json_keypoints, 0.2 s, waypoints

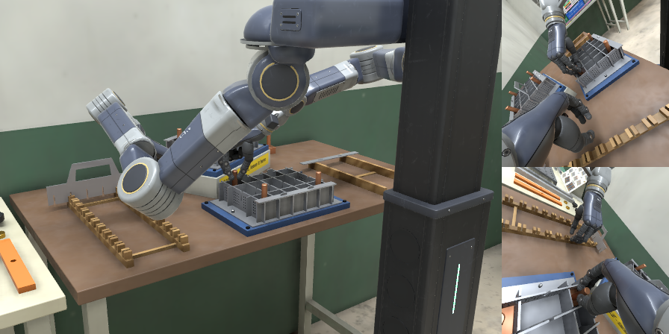R 419 84 90, 7 5 -100, 66 74 8, 5, tips 15 36 124, 24 54 125, 7 58 126, -9 41 58, -21 37 58. L 458 269 77, 0 0 -100, 0 100 0, 19, tips 15 -30 124, 24 -64 125, 6 -64 125, -10 -41 66, -21 -39 59. Base. Camera -650 766 505, 79 -54 -30, -56 -83 0
{"right": {"points": [410.4, 78.0, 209.8, 410.1, 74.3, 89.2, 427.0, 93.2, 91.3], "thumb": [15.3, 35.7, 124.3], "index": [24.4, 54.1, 125.3], "middle": [6.5, 58.0, 125.8], "ring": [-9.5, 40.7, 58.3], "little": [-20.6, 37.3, 58.0]}, "left": {"points": [457.7, 269.7, 197.1, 458.1, 288.8, 77.1, 458.2, 250.1, 77.2], "thumb": [14.7, -30.1, 124.0], "index": [23.5, -64.0, 125.0], "middle": [6.2, -63.6, 125.2], "ring": [-9.9, -40.6, 65.9], "little": [-21.3, -39.1, 59.4]}, "base": [0.0, 0.0, 0.000]}

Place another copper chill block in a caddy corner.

{"right": {"points": [410.4, 78.0, 210.3, 408.1, 71.9, 89.4, 428.7, 95.1, 91.9], "thumb": [15.4, 31.5, 124.3], "index": [24.5, 57.5, 125.3], "middle": [6.5, 61.5, 125.9], "ring": [-9.6, 40.9, 58.0], "little": [-20.6, 38.4, 56.9]}, "left": {"points": [458.0, 270.0, 196.9, 458.5, 289.2, 76.8, 458.6, 250.3, 76.9], "thumb": [14.8, -31.0, 123.5], "index": [24.1, -64.0, 125.0], "middle": [6.4, -63.9, 124.6], "ring": [-9.9, -40.6, 65.6], "little": [-21.1, -39.2, 59.3]}, "base": [0.1, 0.0, 0.000]}
